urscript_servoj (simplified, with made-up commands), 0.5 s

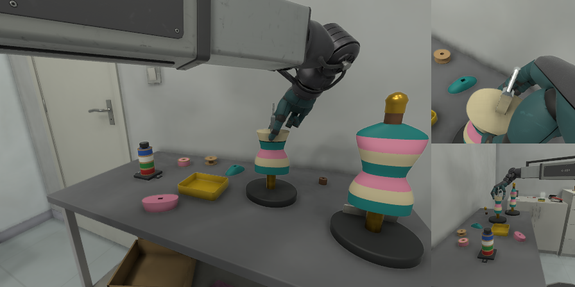R joints 39 86 135 43 -78 -45, 621 -279 984, -5 41 -91, 99 13 0, 54, tips 15 14 122, 23 83 123, 6 81 123, -8 29 64, -17 31 57. Torso joints 699. Base. Camera 87 -364 1094, 87 42 -25, 42 -90 -4
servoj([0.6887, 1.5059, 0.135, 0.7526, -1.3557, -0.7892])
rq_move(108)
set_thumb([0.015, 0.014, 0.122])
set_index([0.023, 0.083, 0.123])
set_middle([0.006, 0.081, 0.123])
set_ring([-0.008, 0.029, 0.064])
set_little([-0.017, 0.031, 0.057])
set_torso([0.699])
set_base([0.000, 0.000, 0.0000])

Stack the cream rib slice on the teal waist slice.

servoj([0.6876, 1.5030, 0.135, 0.7516, -1.3510, -0.7910])
rq_move(96)
set_thumb([0.015, 0.011, 0.122])
set_index([0.024, 0.086, 0.123])
set_middle([0.006, 0.084, 0.123])
set_ring([-0.007, 0.029, 0.064])
set_little([-0.017, 0.031, 0.056])
